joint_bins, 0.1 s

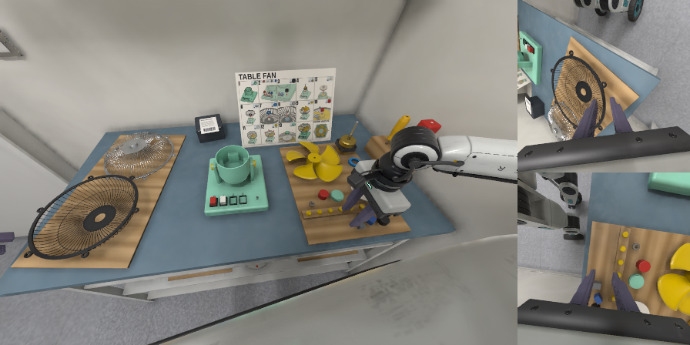R joints 103 87 -118 135 -100 78 -33, 294 -341 69, 1 1 -100, 99 -15 1, 40. L joints 103 81 -123 61 136 -72 -3, 446 549 99, 27 -47 -84, -41 73 -55, 29. Torso joints 388. Base. Head -15 50. Camera 144 -21 533, 62 -17 -76, -27 -96 0

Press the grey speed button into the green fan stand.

127 139 130 127 127 130 117 79 128 128 128 128 128 128 128 59 128 128 128 128 128 128
